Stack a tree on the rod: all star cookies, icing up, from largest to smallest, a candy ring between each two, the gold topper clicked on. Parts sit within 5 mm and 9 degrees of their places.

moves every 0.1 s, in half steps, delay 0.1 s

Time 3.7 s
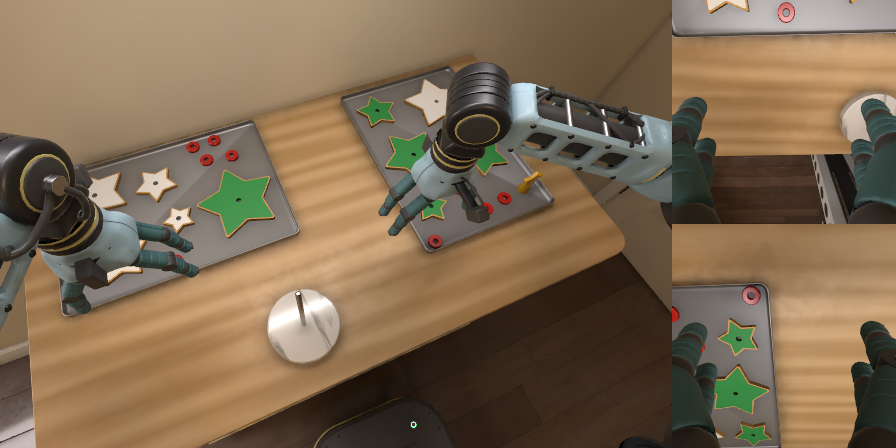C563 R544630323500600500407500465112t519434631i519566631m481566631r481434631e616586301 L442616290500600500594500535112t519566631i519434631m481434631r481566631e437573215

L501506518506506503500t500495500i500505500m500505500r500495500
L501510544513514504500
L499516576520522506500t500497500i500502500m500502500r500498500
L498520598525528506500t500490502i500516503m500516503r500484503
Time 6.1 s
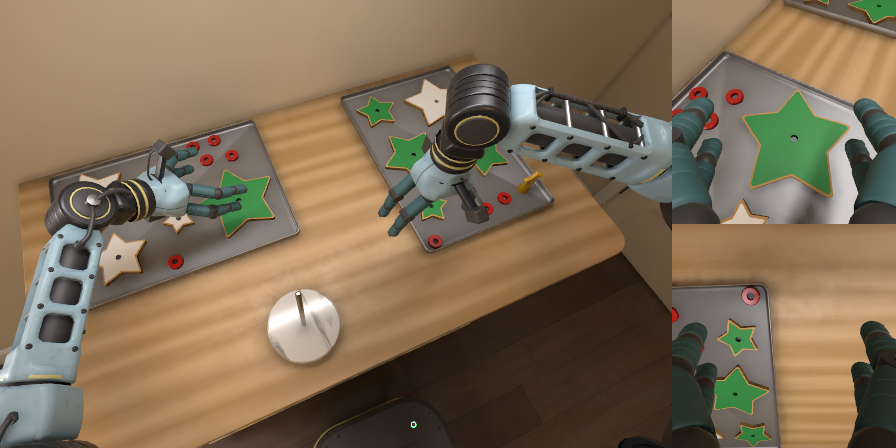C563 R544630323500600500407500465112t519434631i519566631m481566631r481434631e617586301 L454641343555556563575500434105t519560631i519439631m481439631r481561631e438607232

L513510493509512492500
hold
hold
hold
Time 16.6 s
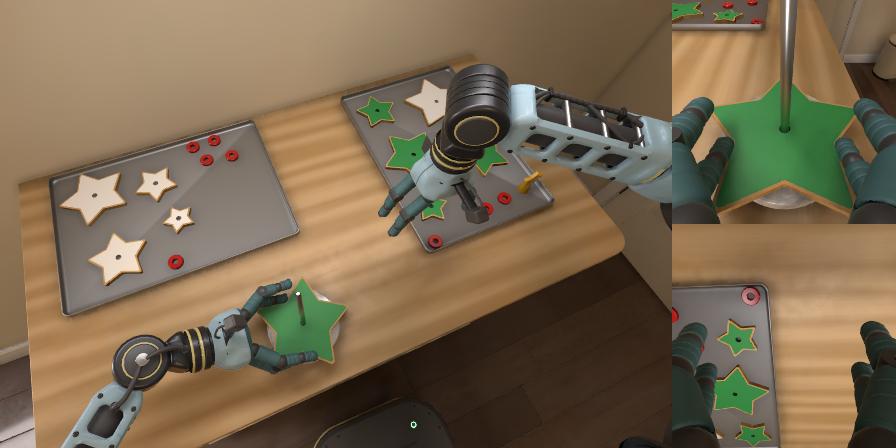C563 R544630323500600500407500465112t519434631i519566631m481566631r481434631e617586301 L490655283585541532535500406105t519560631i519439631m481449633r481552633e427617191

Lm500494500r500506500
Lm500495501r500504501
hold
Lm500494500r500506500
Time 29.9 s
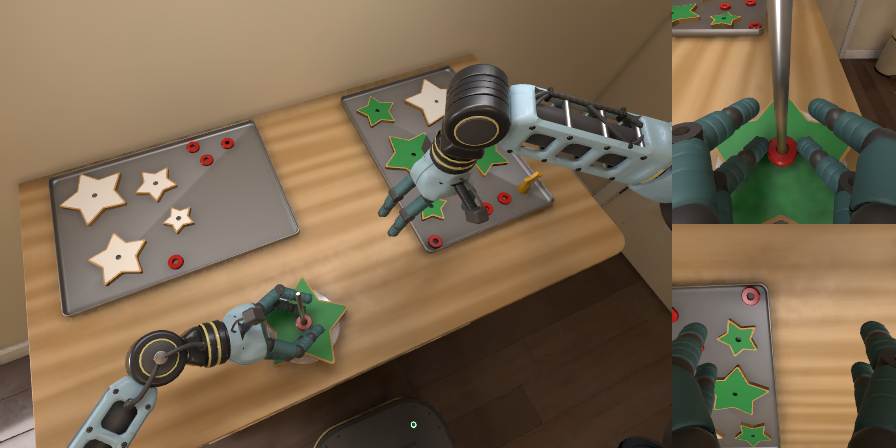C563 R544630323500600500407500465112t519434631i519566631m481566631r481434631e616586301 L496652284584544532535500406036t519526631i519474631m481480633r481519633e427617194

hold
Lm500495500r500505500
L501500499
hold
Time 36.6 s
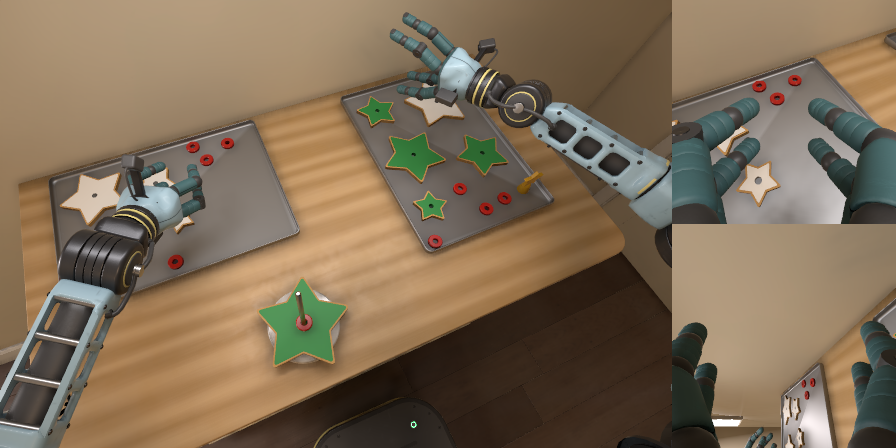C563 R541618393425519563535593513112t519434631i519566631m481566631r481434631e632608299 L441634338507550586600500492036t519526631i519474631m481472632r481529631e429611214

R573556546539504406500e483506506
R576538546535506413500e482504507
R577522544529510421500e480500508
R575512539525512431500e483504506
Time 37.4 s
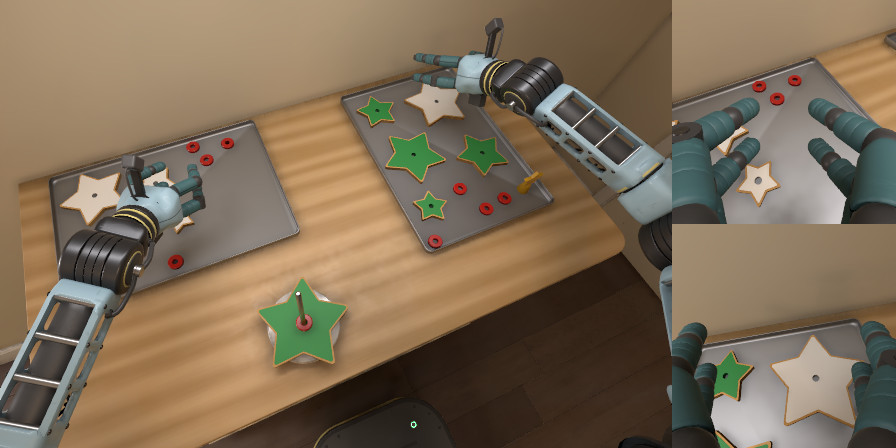C563 R565633407465550579594517530112t519434631i519566631m481566631r481434631e628610300 L441634338507550586600500492036t519526631i519474631m481472632r481529631e429610214

R520496506506506483500
hold
R501498499
hold
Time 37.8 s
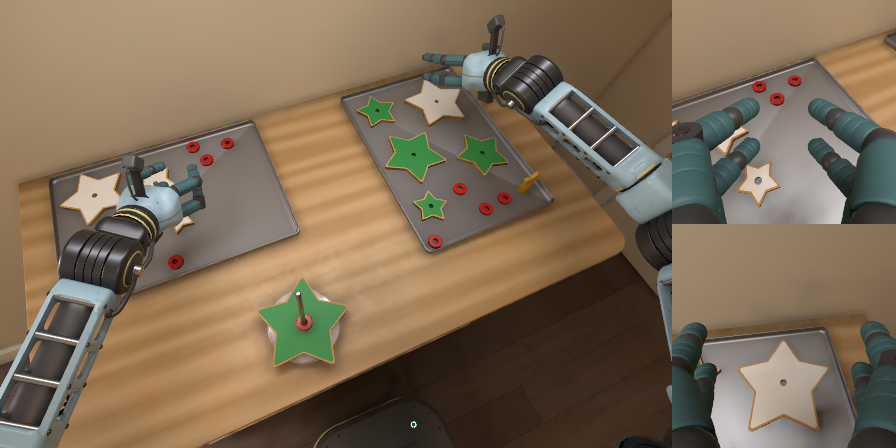C563 R571632410477550583596500527112t519434631i519566631m481566631r481434631e627610300 L441634338507550586600500492036t519526631i519474631m481472632r481529631e429610214

hold
hold
hold
R501496496
R500496494
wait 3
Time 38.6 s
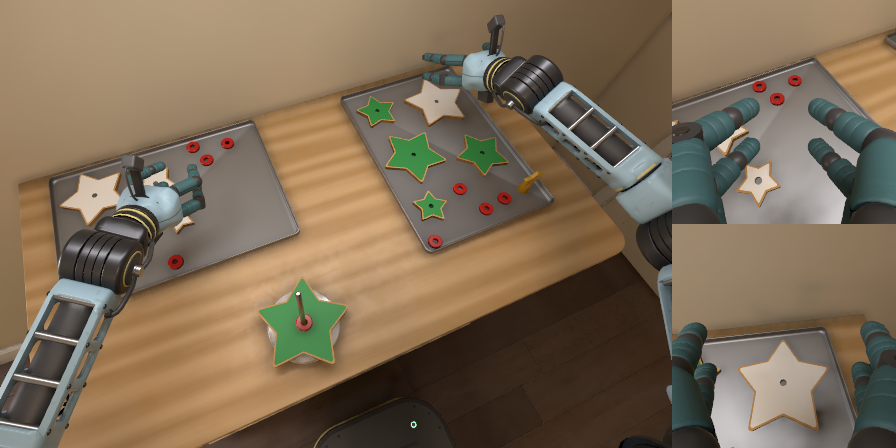C563 R571632410477550584596500526112t519434631i519566631m481566631r481434631e627610300 L441634338507550586600500492036t519526631i519474631m481472632r481529631e429610214

R503520497t500505500i500495500m500495500r500505500
R503540497
R503552497t500505500
R503550497t500504500i500496500m500496500r500504500
R500534497t500501500i500499500m500499500r500501500
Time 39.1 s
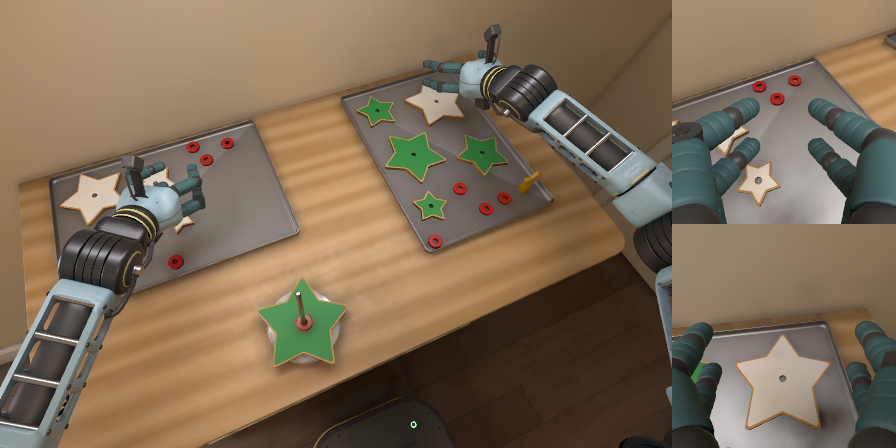C563 R571637410477550584596500526106t519439631i519561631m481561631r481439631e627612300 L441634338507550586600500492036t519526631i519474631m481472632r481529631e429610214

R500516497500498500500t500510502i500484503m500484503r500516503
Rt500502500i500498500m500498500r500502500
Rt500514501i500479502m500479502r500521502
Rt500497499i500504499m500504499r500496499
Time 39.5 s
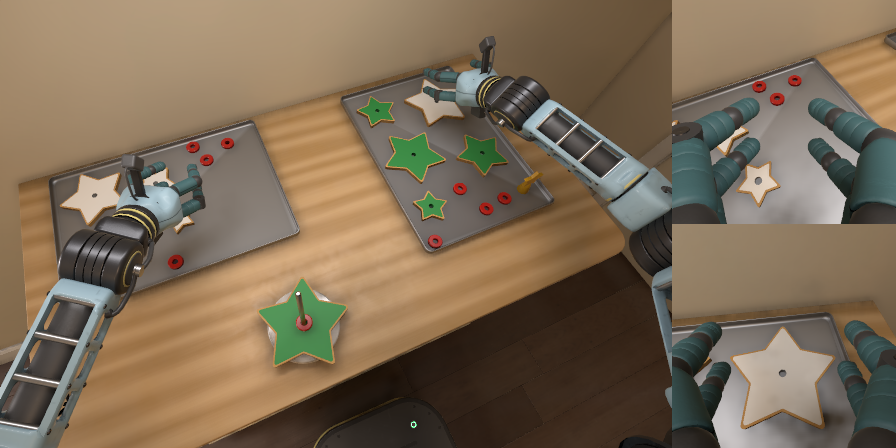C563 R571642410477550583596500527091t519446632i519553633m481553633r481447633e627614300 L441634338507550586600500492036t519526631i519474631m481472632r481529631e429610214

R501500496i500506498m500506498r500494498
R500514497
R499532499t500497499
R497548503i500502499m500502499r500498499
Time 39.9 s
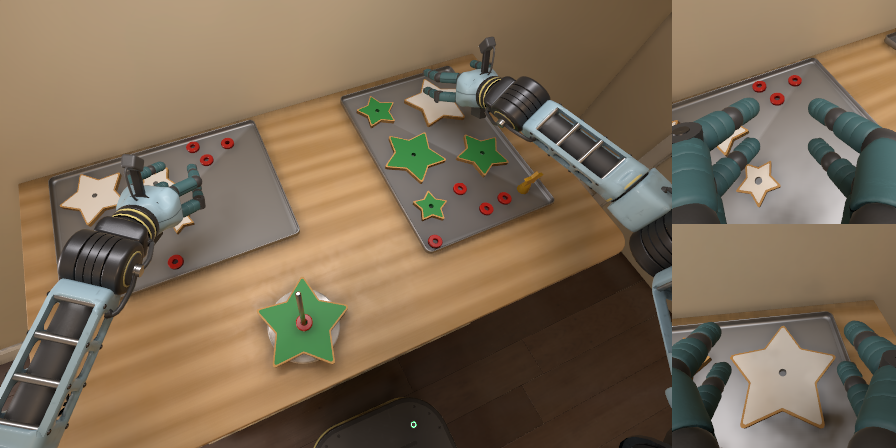C563 R571643410476550583596500527095t519444632i519555632m481555632r481445632e627614300 L441634338507550586600500492036t519526631i519474631m481472632r481529631e429610214

R497554503
R497552500
R499546499
R499536499
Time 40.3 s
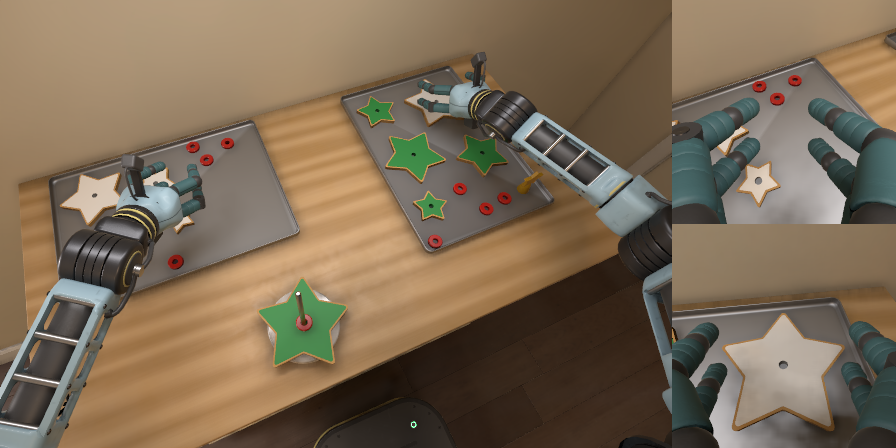C563 R571651411477550583596500527098t519443631i519557631m481557631r481443631e625618300 L441634338507550586600500492036t519526631i519474631m481472632r481529631e429610214

R499526499
R500514497
hold
hold
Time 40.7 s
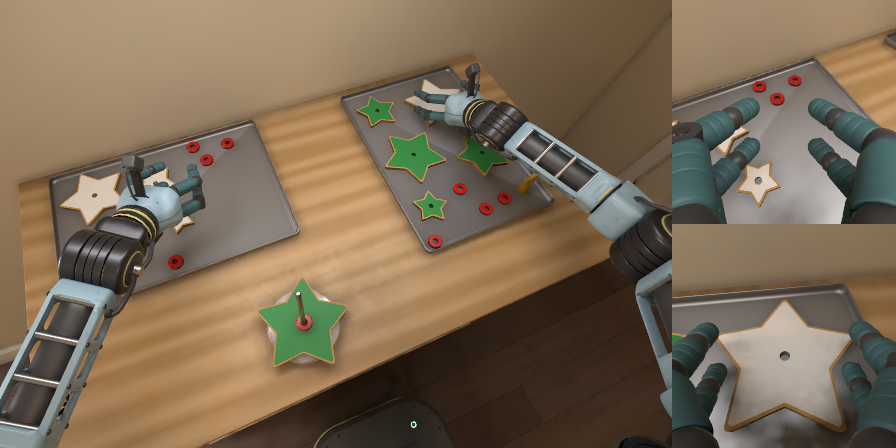C563 R570657411476550583596500527098t519443631i519557631m481557631r481443631e624620300 L441634338507550586600500492036t519526631i519474631m481472632r481529631e429610214

hold
R501500499
hold
R500502497
R501502496
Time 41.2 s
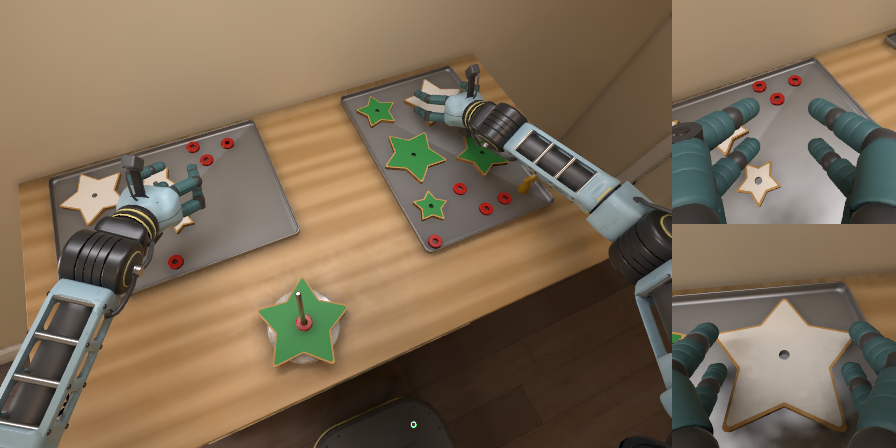C563 R570658411476550583596500527098t519443631i519557631m481557631r481443631e624620300 L441634338507550586600500492036t519526631i519474631m481472632r481529631e429610214

R501504496
hold
R500504497
R500504497
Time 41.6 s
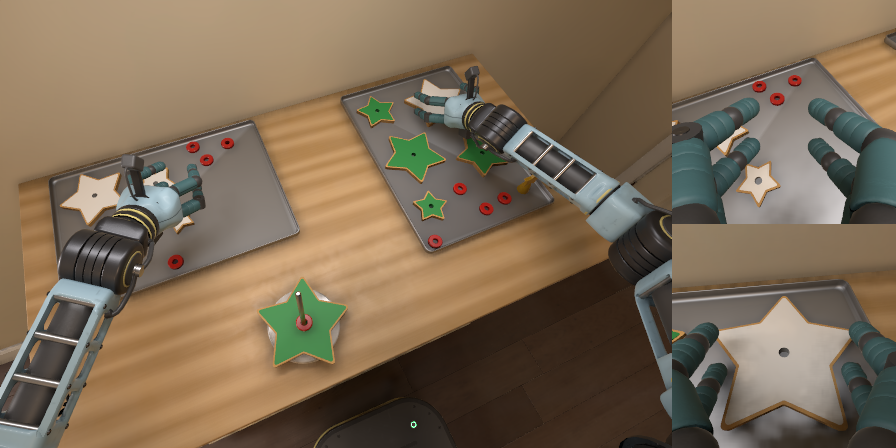C563 R571659411476550583596500527098t519443631i519557631m481557631r481443631e624620300 L441634338507550586600500492036t519526631i519474631m481472632r481529631e429610214

R500504497
R501502499
R500502497
R500504497
R500506497
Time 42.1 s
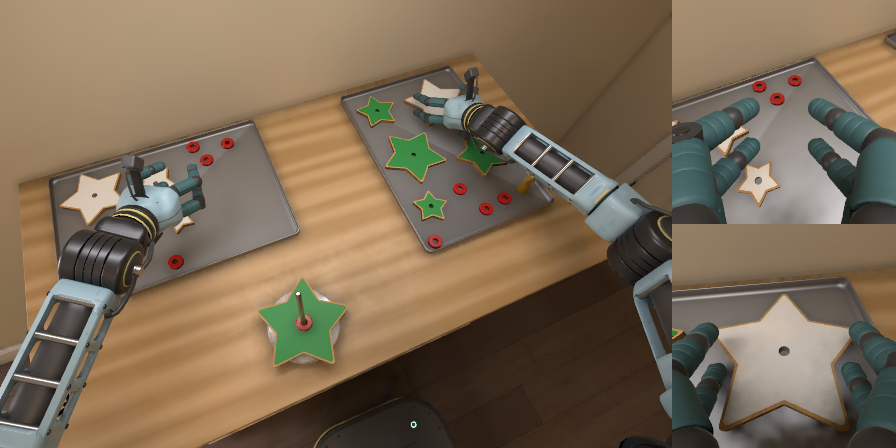C563 R571659411476550583596500527098t519443631i519557631m481557631r481443631e623621300 L441634338507550586600500492036t519526631i519474631m481472632r481529631e429610214

R501498499
hold
hold
hold
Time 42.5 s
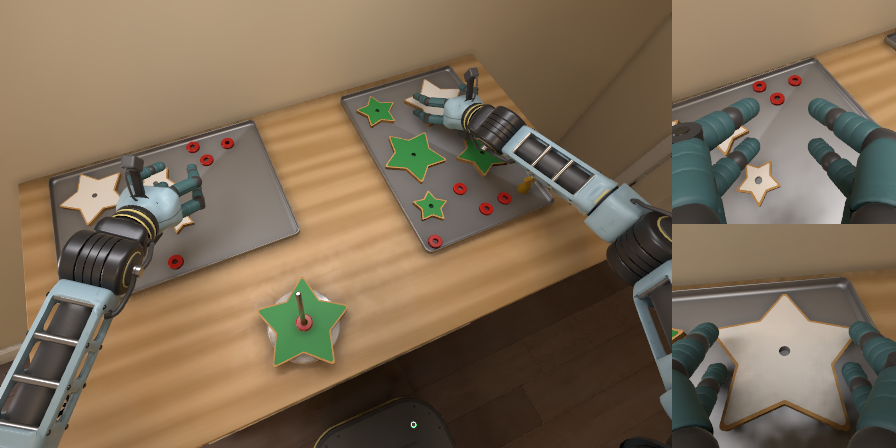C563 R570659411476550583596500527098t519443631i519557631m481557631r481443631e623621300 L441634338507550586600500492036t519526631i519474631m481472632r481529631e429610214

hold
hold
R500498497r500500501
R500496497
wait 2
R500498497
Rr500500499
hold
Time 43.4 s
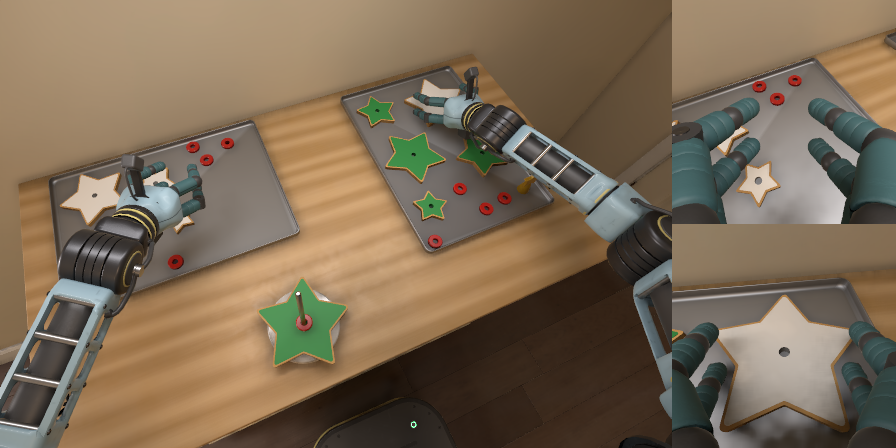C563 R570659411476550583596500527098t519443631i519557631m481557631r481443631e623621300 L441634338507550586600500492036t519526631i519474631m481472632r481529631e429610214

Rm500491500r500506500
Rm500480502r500519502
Rm500480502r500520502
Rm500482501r500520501
Rm500480500r500520500
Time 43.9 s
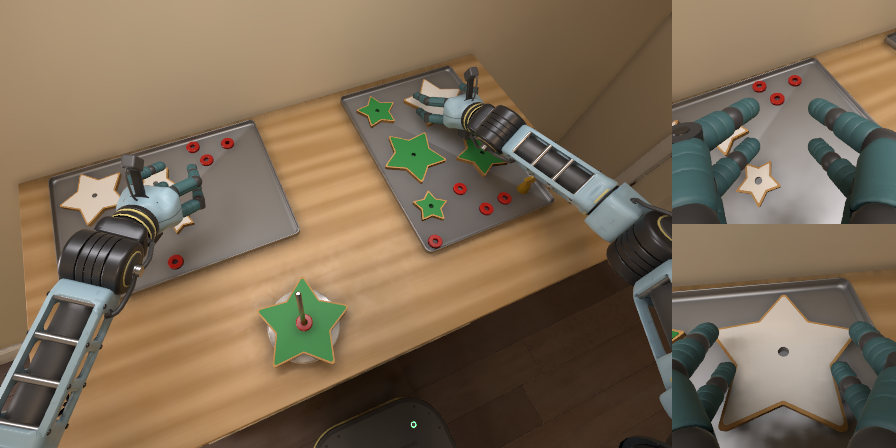C563 R570659411476550583596500527098t519443631i519557631m481548632r481451632e623621300 L441634338507550586600500492036t519526631i519474631m481472632r481529631e429610214

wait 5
R500476497
R500454494
R494434483500496500500
R488430467500490500500
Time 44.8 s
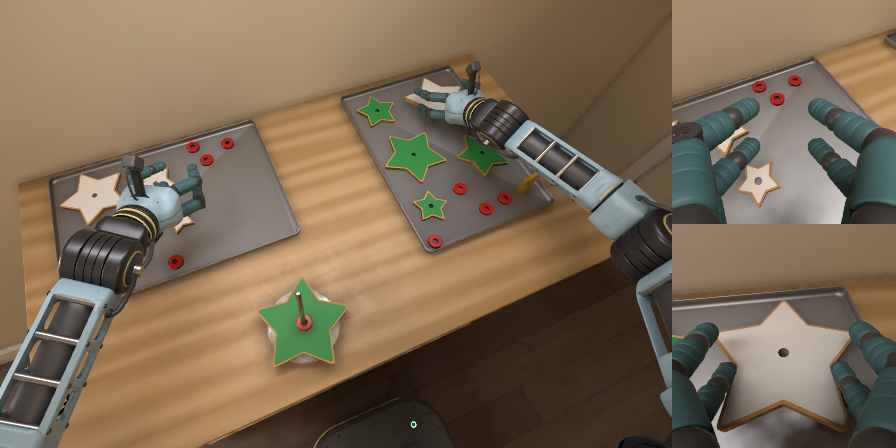C563 R570655411476550583596500527098t519443631i519557631m481548632r481451632e624619300 L441634338507550586600500492036t519526631i519474631m481472632r481529631e429610214

R474434442501480501500
R461446418501470501500
R454454402501464501500
R450456395501462501500
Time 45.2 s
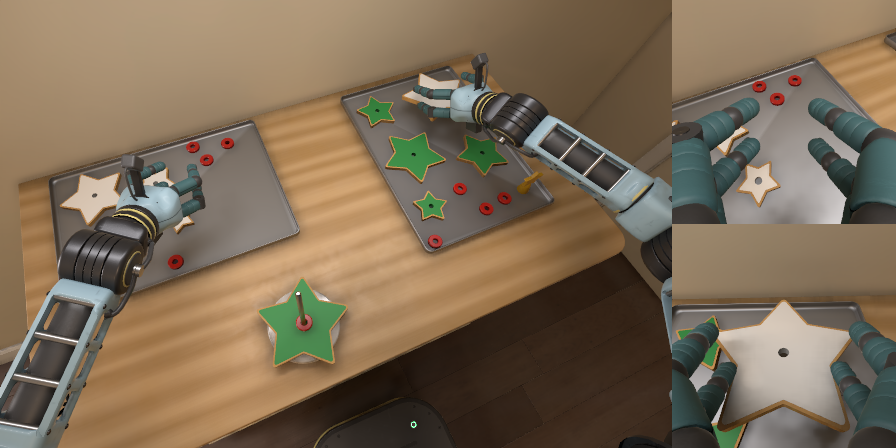C563 R565644400466549580592500539098t519443631i519557631m481548632r481451632e632616298 L441634338507550586600500492036t519526631i519474631m481472632r481529631e429610214

R450458395501462501500
R448458394501462501500
R448458394501462501500
R448458394501462501500
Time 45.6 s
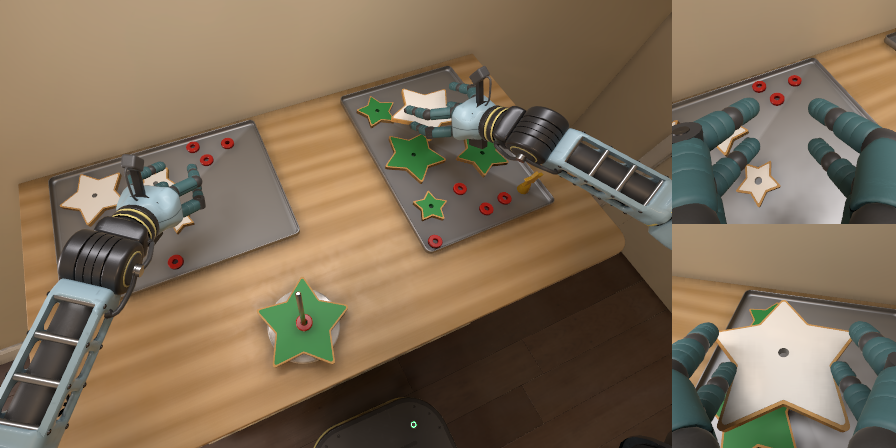C563 R556636382449548571581500559098t519443631i519557631m481548632r481451632e642613293 L441634338507550586600500492036t519526631i519474631m481472632r481529631e429610214

R448460394501462501500
R448460394500460503500
R448458394499460501500
R448458394500462503500
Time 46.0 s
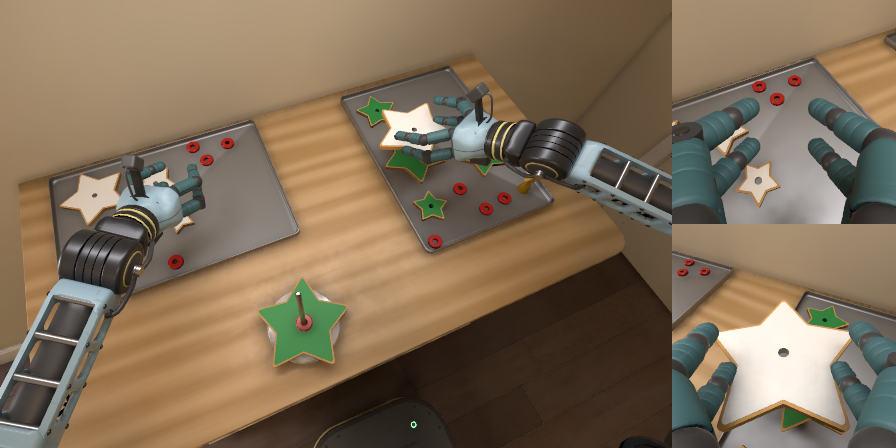C563 R547629363433547558566500575098t519443631i519557631m481548632r481451632e647611290 L441634338507550586600500492036t519526631i519474631m481472632r481529631e429610214

R447458395501462501500e506484497
R447458395501462501500e503482500
R450458395500460503500
R448458394500460503500
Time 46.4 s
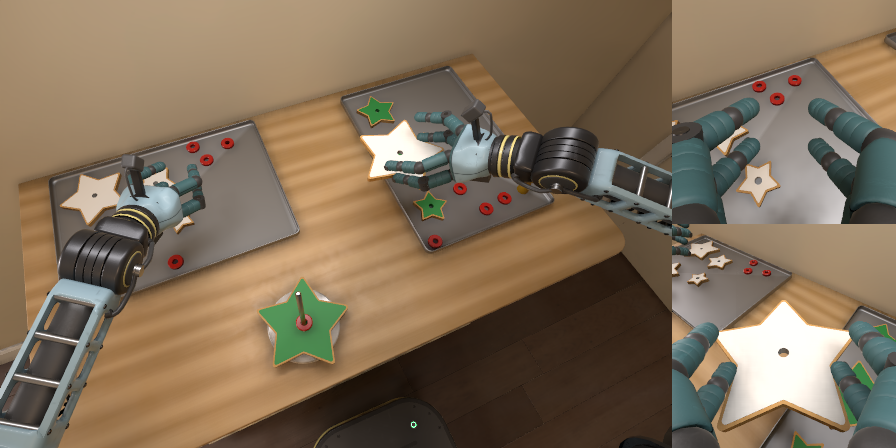C563 R537622344422546542547500588098t519443631i519557631m481548632r481451632e649608288 L441634338507550586600500492036t519526631i519474631m481472632r481529631e429610214

R450458395500462503500
R447458395499462501500
R447458395500462503500
R448458394500460503500
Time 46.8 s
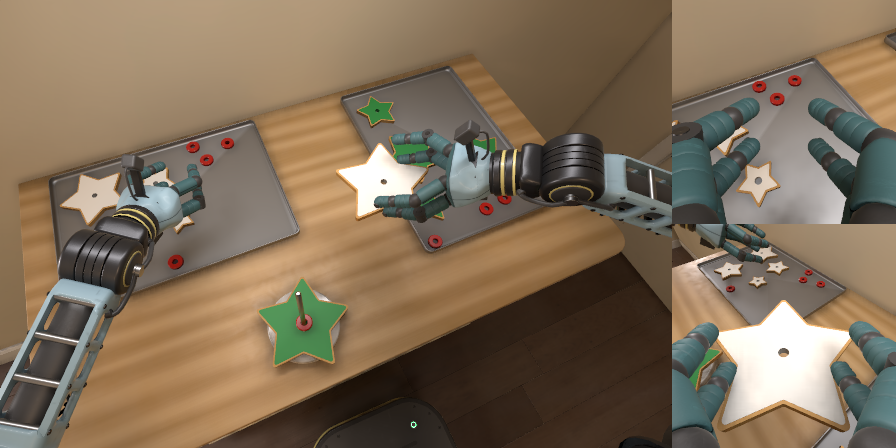C563 R528615325414546523526500597098t519443631i519557631m481548632r481451632e647606290 L441634338507550586600500492036t519526631i519474631m481472632r481529631e429610214

R448458396500462503500
R451460399500464503500
R460466416500470503500
R471474436500476503500
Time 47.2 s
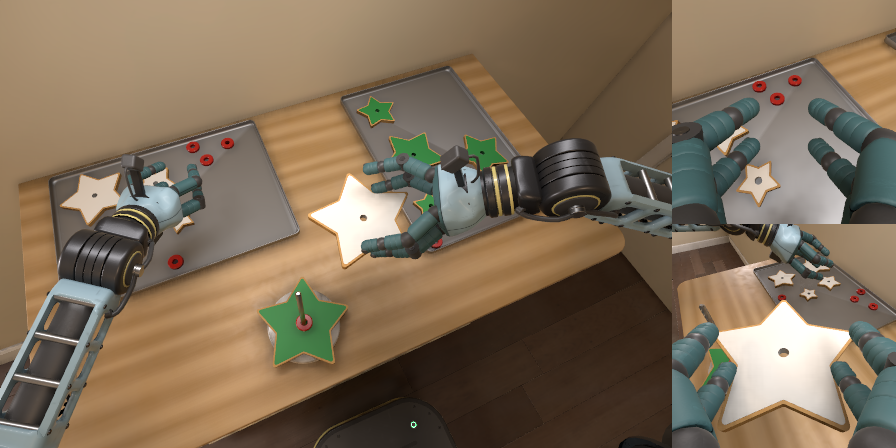C563 R519608307411545503504500600098t519443631i519557631m481548632r481451632e642605294 L441634338507550586600500492036t519526631i519474631m481472632r481529631e429610214

R483484463
hold
R500498494500498500500
hold
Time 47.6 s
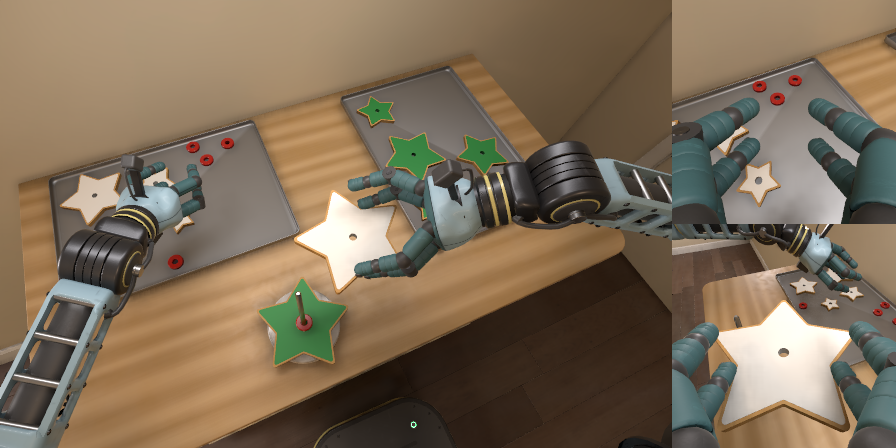C563 R516605301410544496496500600098t519443631i519557631m481548632r481451632e638605296 L441634338507550586600500492036t519526631i519474631m481472632r481529631e429610214

hold
R501498499
hold
hold
R503498500
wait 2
R501500499
hold
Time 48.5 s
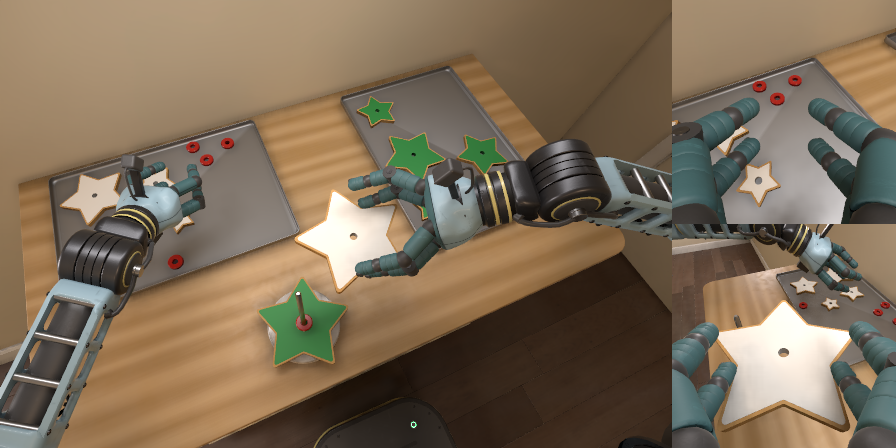C563 R516605301410544496496500600098t519443631i519557631m481548632r481451632e638605296 L441634338507550586600500492036t519526631i519474631m481472632r481529631e429610214

hold
R486498483
R469498466
R452500452
R445500444
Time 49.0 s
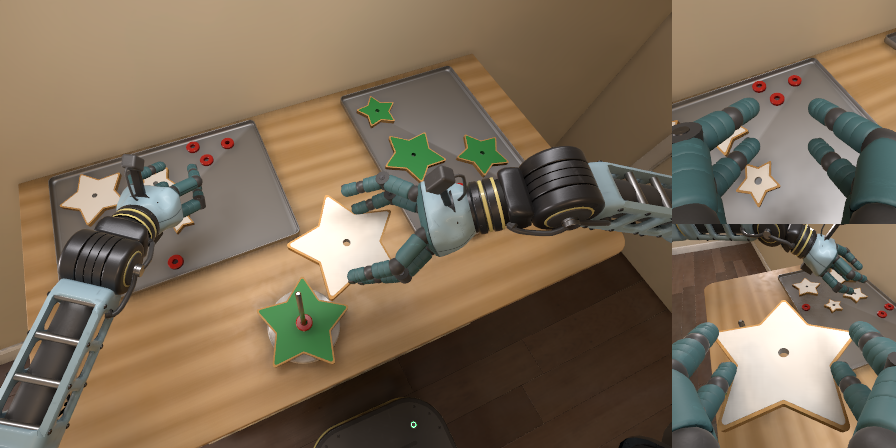C563 R513605298410544496496500600098t519443631i519557631m481548632r481451632e636604297 L441634338506550586600500492036t519526631i519474631m481472632r481529631e429610214

R442500442e446480522
R445500442500500503500
R455502452
R466504460
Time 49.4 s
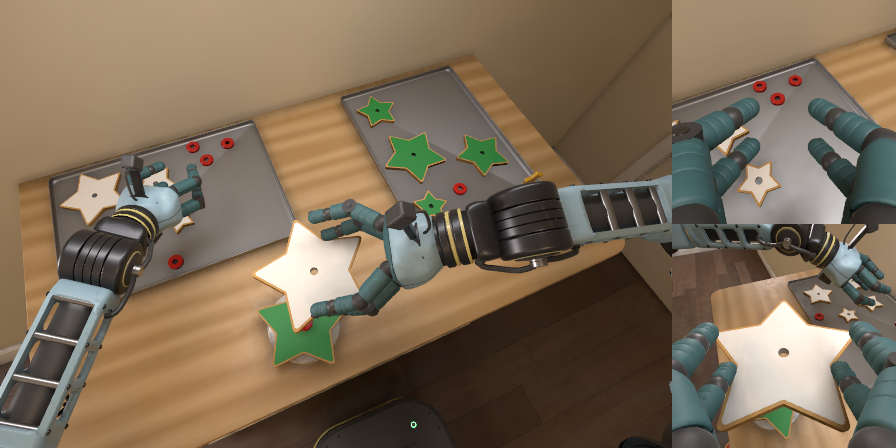C563 R502605288410544496496500600098t519443631i519557631m481548632r481451632e626601301 L441634338507550586600500492036t519526631i519474631m481472632r481529631e429610214

R482506476
R492510486
R499514496
R501516496
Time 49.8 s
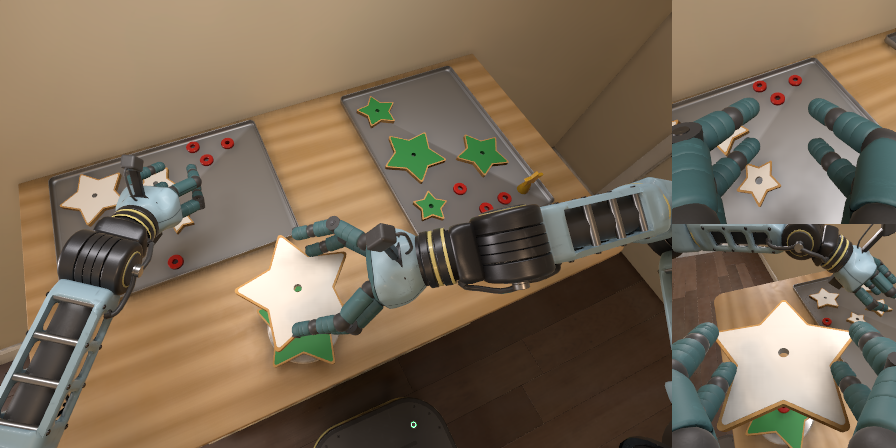C563 R498607284410543496496500600098t519443631i519557631m481548632r481451632e621601302 L441634338507550586600500492036t519526631i519474631m481472632r481529631e429610214

R503516497
R503518497
R503530500
R503544500
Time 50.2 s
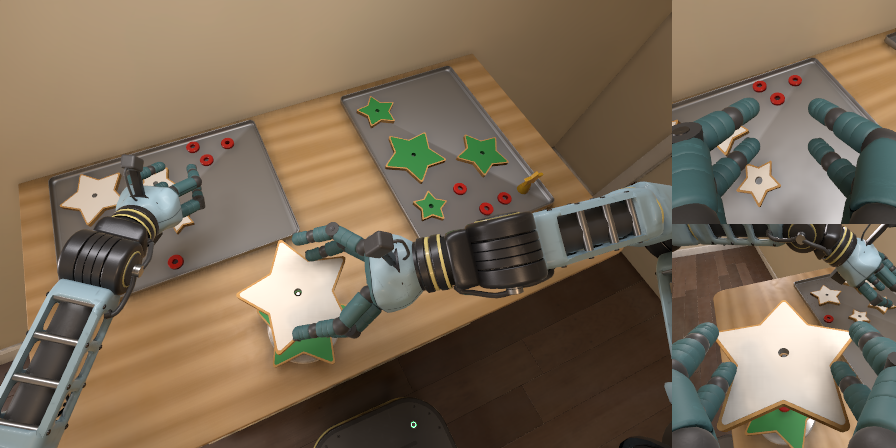C563 R498610284410543496496500600098t519443631i519557631m481548632r481451632e621602302 L441634338507550586600500492036t519526631i519474631m481472632r481529631e429610214

R503566500
R503584497
R503594497
R503598497e504546493
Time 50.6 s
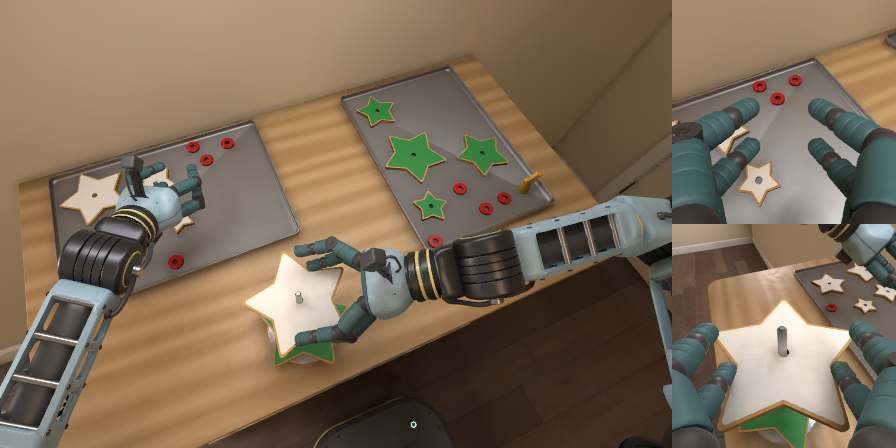C563 R498623284410543496496500600098t519443631i519557631m481548632r481451632e622608302 L441634338507550586600500492036t519526631i519474631m481472632r481529631e429610214

R503598497
R503596497
R503588497
R501578499
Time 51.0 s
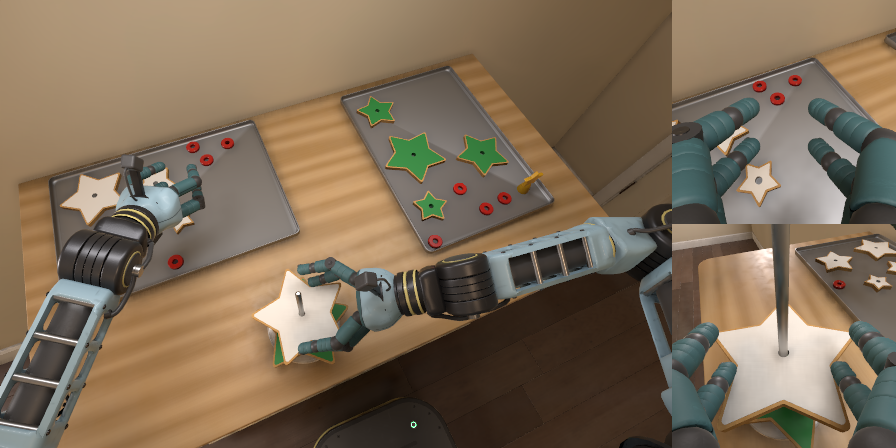C563 R498640284410543496496500600098t519443631i519557631m481548632r481451632e623617301 L441634338507550586600500492036t519526631i519474631m481472632r481529631e429610214

R503558497
R501538499
R503518497
hold
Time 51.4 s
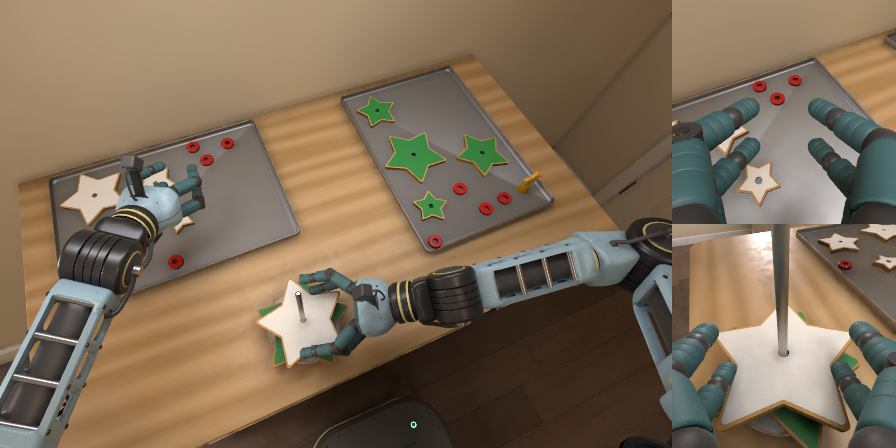C563 R498650284410543496496500600098t519443631i519557631m481548632r481451632e624624299 L441634338507550586600500492036t519526631i519474631m481472632r481529631e429610214

hold
hold
Rm500508500r500493500
Rr500492500
Rm500509500r500492500
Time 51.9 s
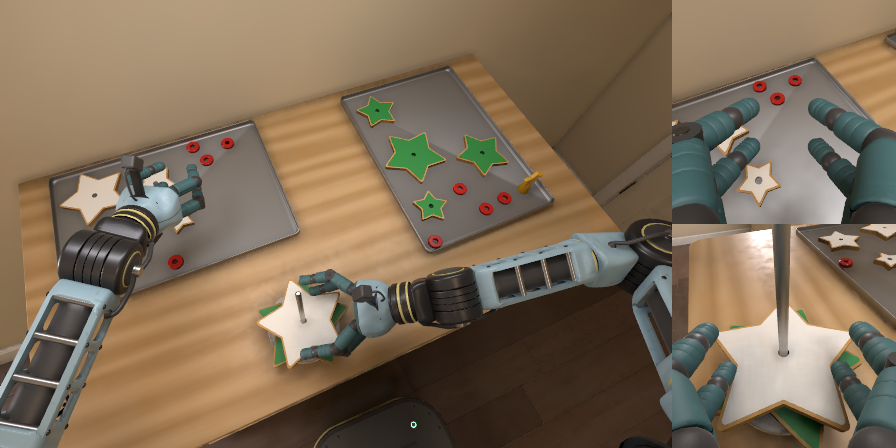C563 R499651284410543496496500600098t519443631i519557631m481548632r481451632e624625299 L441634338507550586600500492036t519526631i519474631m481472632r481529631e429610214

Rm500509499r500491499
Rm500506499r500495499
Rm500503499r500498499
Rm500500499
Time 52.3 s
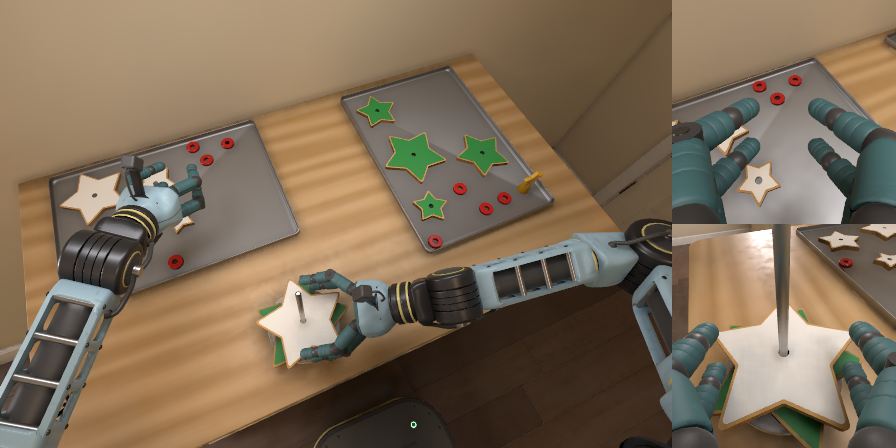C563 R499650284410543496496500600098t519443631i519557631m481559632r481441632e624625299 L441634338507550586600500492036t519526631i519474631m481472632r481529631e429610214

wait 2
R504478499t500512500i500488500m500489500r500510500
R513456502m500488500r500511500
R542450509500504500500t500512500i500488500m500488500r500511500
R575458522500510500500t500512500i500488500m500488500r500510499
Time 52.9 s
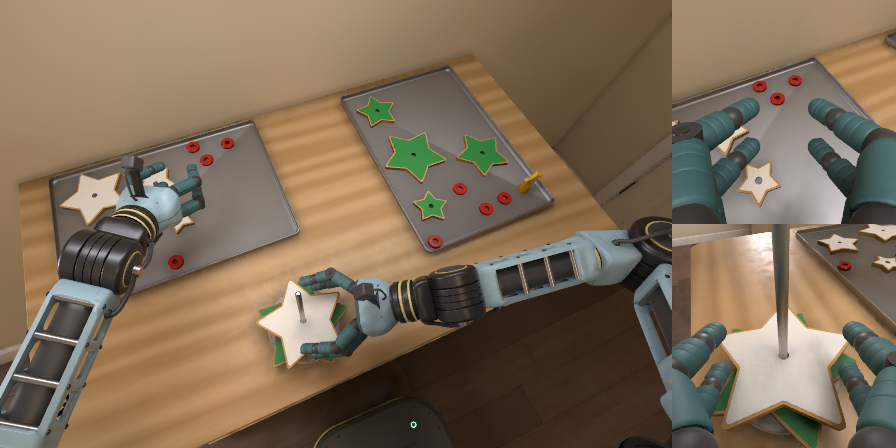C563 R499649284410543496496500600087t519449631i519552631m481554631r481445632e624623299 L441634338507550586600500492036t519526631i519474631m481472632r481529631e429610214

R592478545500520500500t500512500i500488500m500488500r500510499
R596494566500528500500t500512500i500488500m500488500r500511500e594476455
R591506578500534500500t500512500i500488500m500488500r500512500e587482451
R588508584500536500500t500505500i500490500m500488500r500512500
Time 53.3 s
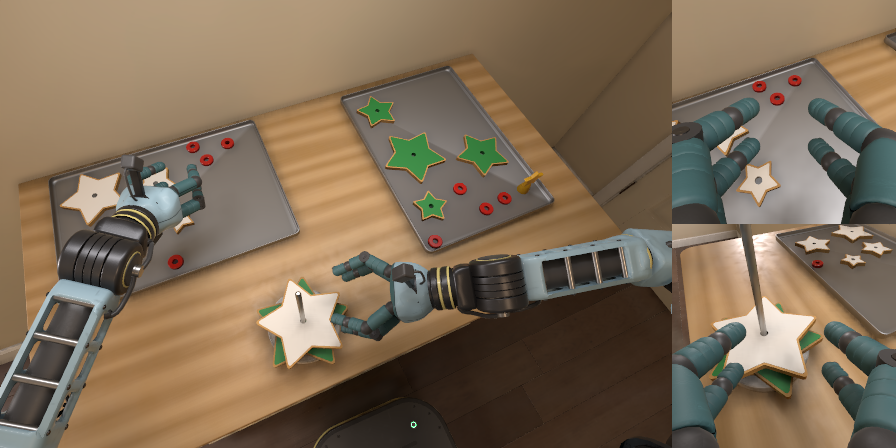C563 R513642291410543505506500600055t519466631i519536631m481538631r481459631e639618294 L441634338507550586600500492036t519526631i519474631m481472632r481529631e429610214

R588510584500536500500t500505500i500495500m500495500r500512500
R590510583500536500500i500496500m500495500r500505500
R590510583500536500500m500497500r500505500
R590510586501536499500t500504499i500493499m500493499r500505499
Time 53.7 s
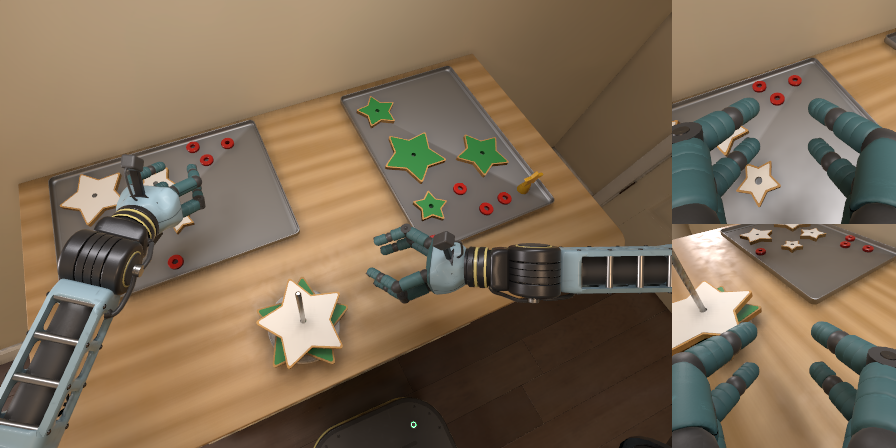C563 R529644307413543524527501596039t519473631i519528631m481529631r481472631e652615284 L441634338507550586600500492036t519526631i519474631m481472632r481529631e429610214

R588510584501538499500t500501500i500499500m500498500r500502500
R588510584501538499500
R587508583500538500500
R588508584500536500500t500499500
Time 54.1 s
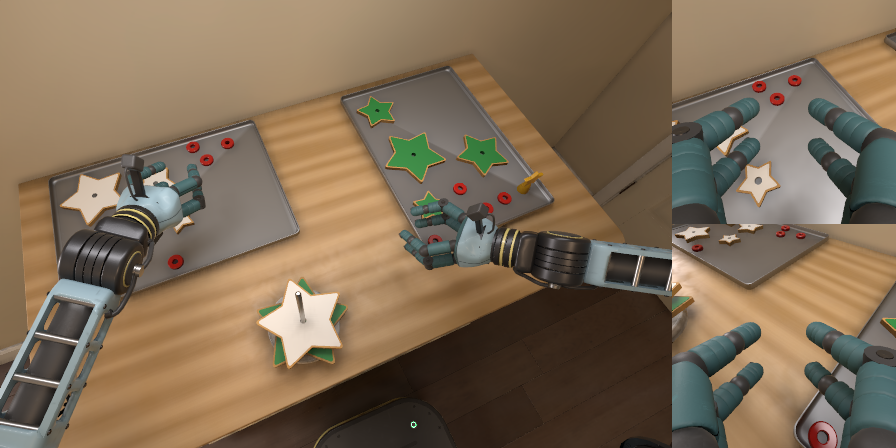C563 R545646323421543543548500588034t519475631i519525631m481525631r481474631e660612276 L441634338507550586600500492036t519526631i519474631m481472632r481529631e429610214

R588508584500536500500
R587510583500536500500
R586508581501536499500
R583508578501536499500
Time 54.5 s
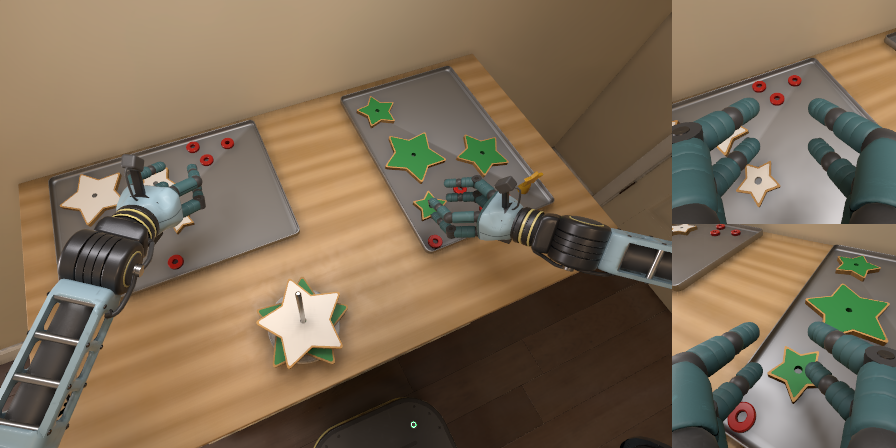C563 R560648339432544559566501575036t519474631i519526631m481526631r481474631e664609270 L441634338507550586600500492036t519526631i519474631m481472632r481529631e429610214

R569506567500530500500
R552504550500524500500
R529502527
R513500510
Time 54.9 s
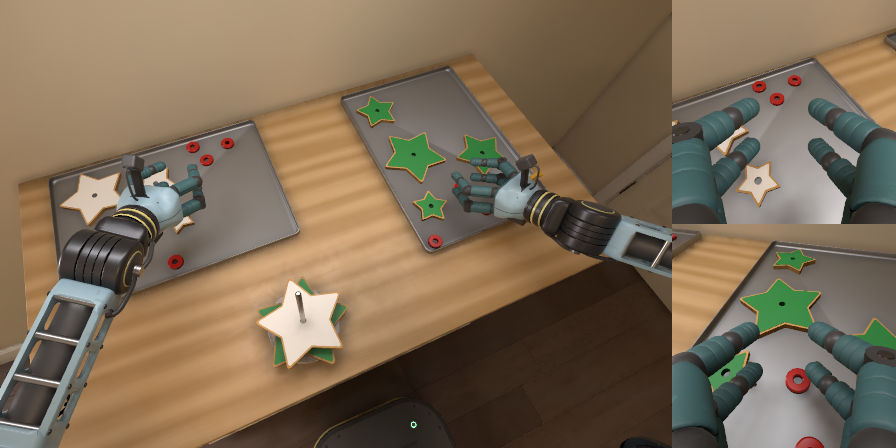C563 R573649352444544571579501562036t519474631i519526631m481526631r481474631e665608269 L441634338507550586600500492036t519526631i519474631m481472632r481529631e429610214

hold
hold
hold
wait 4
R497514500
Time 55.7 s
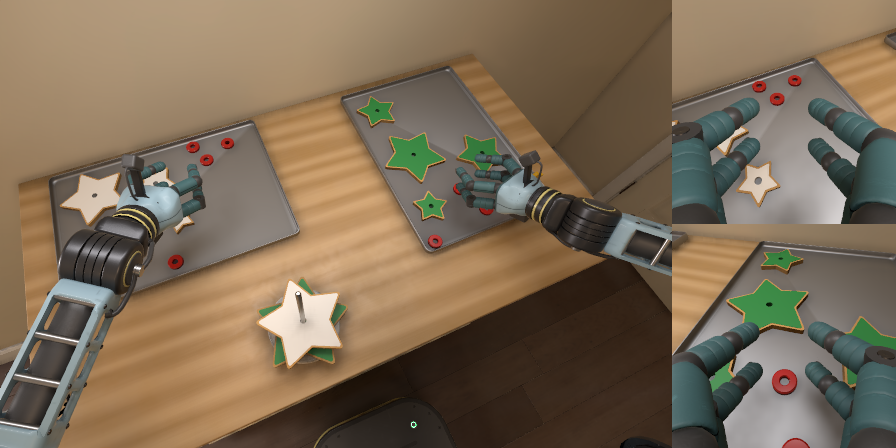C563 R575649353446544572580500559036t519474631i519526631m481526631r481474631e665608269 L441634338507550586600500492036t519526631i519474631m481472632r481529631e429610214

R494530503
R493540504
R494538506
R496532501
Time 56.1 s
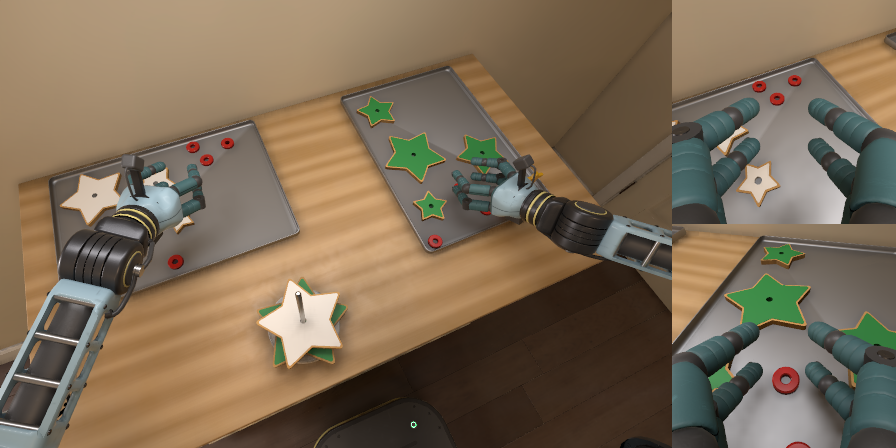C563 R574654354446544572580500560036t519474631i519526631m481526631r481474631e664610271 L441634338507550586600500492036t519526631i519474631m481472632r481529631e429610214

R500526500e493522504
Re497518500
hold
hold
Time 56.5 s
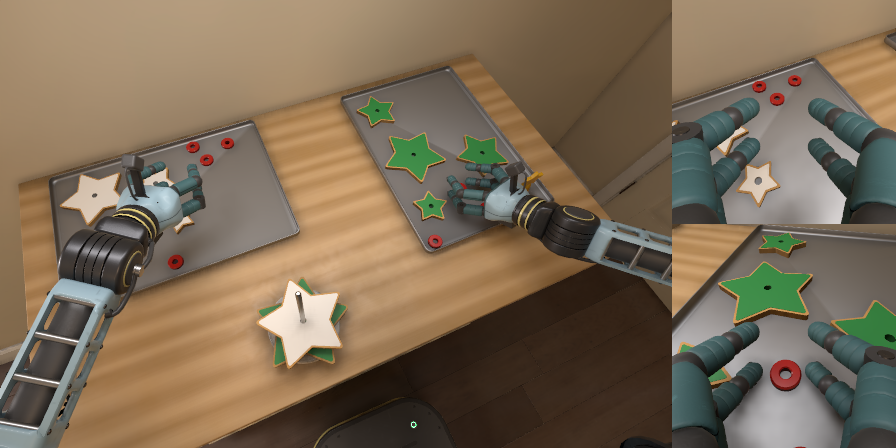C563 R574659354446544572580500559036t519474631i519526631m481526631r481474631e663613271 L441634338507550586600500492036t519526631i519474631m481472632r481529631e429610214

R500500497
hold
hold
Rm500495500r500505500
Rm500497501r500503501
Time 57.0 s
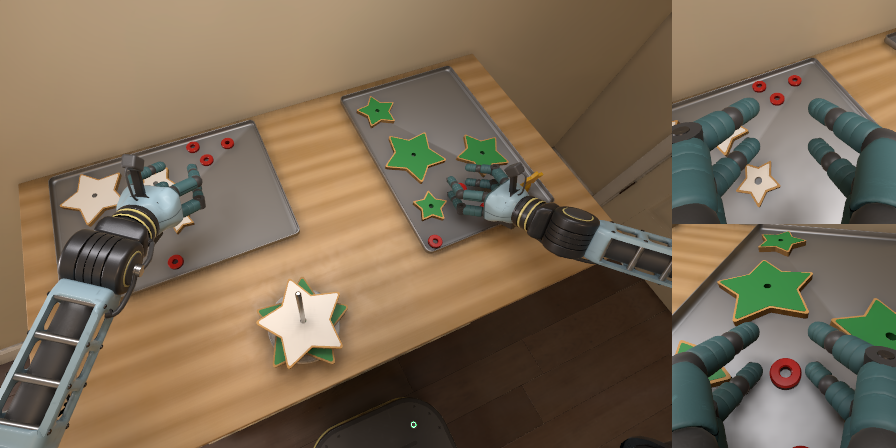C563 R574659354446544572580500559036t519474631i519526631m481526631r481474631e663614271 L441634338507550586600500492036t519526631i519474631m481472632r481529631e429610214

Rm500497501r500503501
Rm500497501r500503501
Rm500496501r500504501
Rr500504501
Rm500496501r500505500
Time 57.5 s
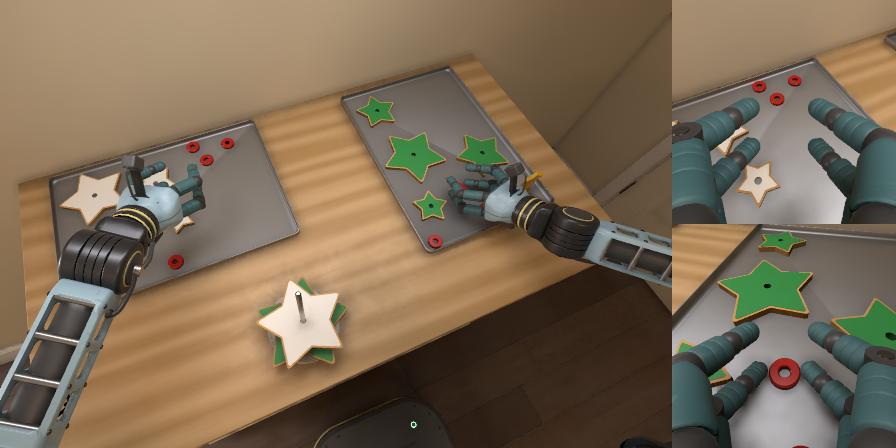C563 R574659354446544572580500559036t519474631i519526631m481521632r481479632e663614271 L441634338507550586600500492036t519526631i519474631m481472632r481529631e429610214

Rm500495500r500506499
Rr500506499
hold
hold
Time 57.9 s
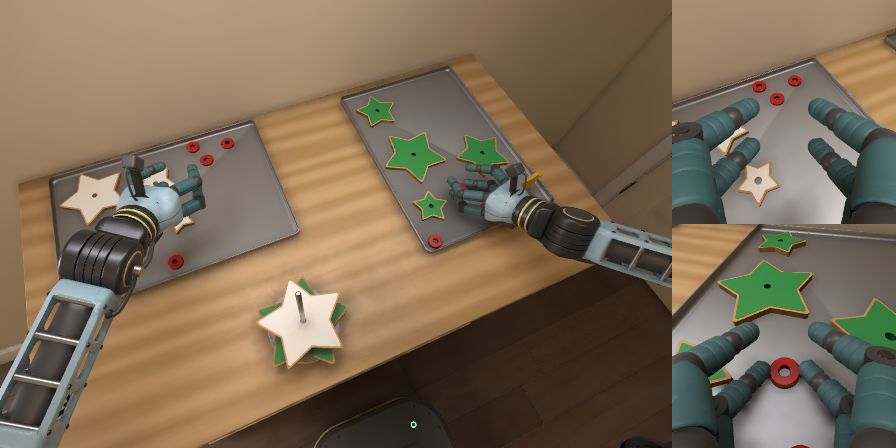C563 R574659354447544572580500559036t519474631i519526631m481520634r481481633e663614271 L441634338507550586600500492036t519526631i519474631m481472632r481529631e429610214

R500478497
R499456496
R490436490500496500500
R479430479500492500500m499495499
R458432460500482500500
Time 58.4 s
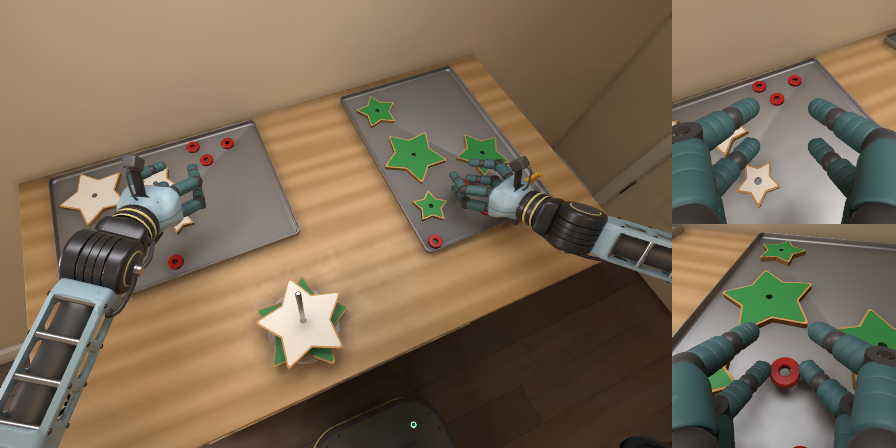C563 R573653354446544572580500560036t519474631i519526631m481520634r481481633e664612271 L441634338507550586600500492036t519526631i519474631m481472632r481529631e429610214

R440440442500474500500
R426446430500470500500
R420450424500468500500
R419452423501466501500
